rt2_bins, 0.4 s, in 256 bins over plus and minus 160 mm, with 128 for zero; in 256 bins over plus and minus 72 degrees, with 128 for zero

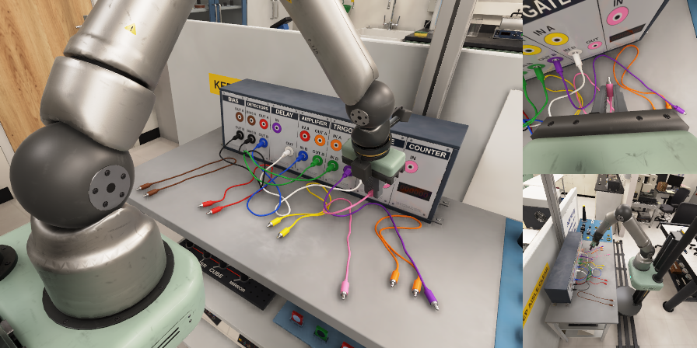R 511 -207 925, 36 -9 -93, -24 -97 0, 11. Base. Camera -78 -336 1306, 69 50 -53, 59 -81 1

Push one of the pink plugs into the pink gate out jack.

0 168 127 113 128 128 149 255 128 128 128
